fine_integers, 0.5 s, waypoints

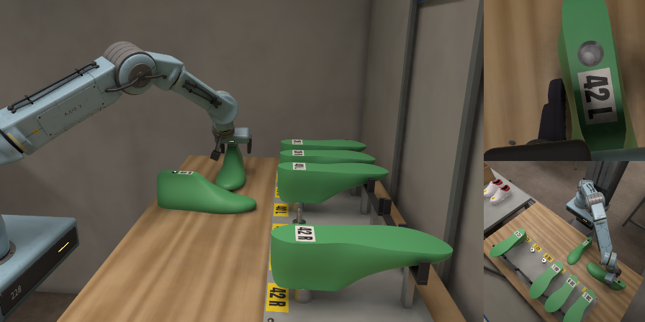R 498 594 73, -5 59 -80, 100 8 0, 72. Base. Camera 689 -705 433, -10 95 -29, 99 10 0
49789,59390,7329,-17672,-19232,-5813,7200,0,0,0

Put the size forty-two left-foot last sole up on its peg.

49847,59403,7314,-17673,-19237,-5813,3072,4,7,2
